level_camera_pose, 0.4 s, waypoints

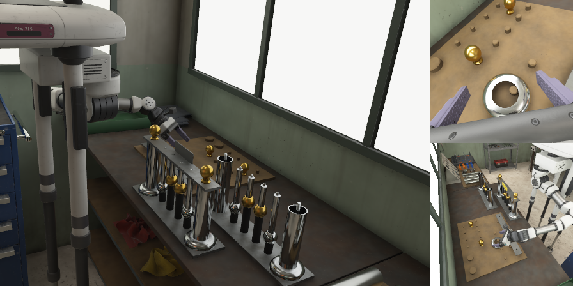R -76 670 1697, 75 64 -18, -23 0 -97, 110. Base. Camera 1563, 3 36 93, 100 -9 0
R481668674575564482477500403110 B500500500

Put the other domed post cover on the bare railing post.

R481679674
